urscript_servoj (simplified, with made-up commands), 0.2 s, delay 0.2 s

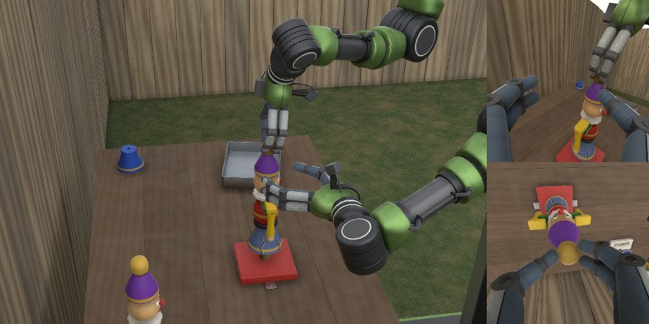R joints -30 19 87 -35 -111 -70, 555 -5 328, 17 14 -98, -5 99 14, 25, tips 0 -21 145, 12 21 146, -12 21 146. L joints 19 9 63 83 -110 -20, 549 133 328, 62 -79 0, -79 -62 0, 75, tips 0 47 146, 12 -45 147, -12 -45 147. Torso joints 836. Base. Camera 788 1139 991, -13 -84 -52, -99 15 0
right: servoj([-0.5312, 0.3390, 1.5170, -0.6101, -1.9322, -1.2173])
right: rq_move(204)
right: set_thumb([0.000, -0.021, 0.145])
right: set_index([0.012, 0.021, 0.146])
right: set_middle([-0.012, 0.021, 0.146])
left: servoj([0.3284, 0.1501, 1.0986, 1.4541, -1.9157, -0.3459])
left: rq_move(103)
left: set_thumb([0.000, 0.047, 0.146])
left: set_index([0.012, -0.045, 0.147])
left: set_middle([-0.012, -0.045, 0.147])
set_torso([0.836])
set_base([0.000, 0.000, 0.0000])

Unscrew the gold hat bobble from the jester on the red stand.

right: servoj([-0.5317, 0.3374, 1.5065, -0.6080, -1.9224, -1.2126])
right: rq_move(211)
right: set_thumb([0.000, -0.022, 0.145])
right: set_index([0.012, 0.016, 0.146])
right: set_middle([-0.012, 0.019, 0.146])
left: rq_move(102)
left: set_index([0.012, -0.046, 0.147])
left: set_middle([-0.012, -0.046, 0.147])
set_base([0.000, 0.000, 0.0003])
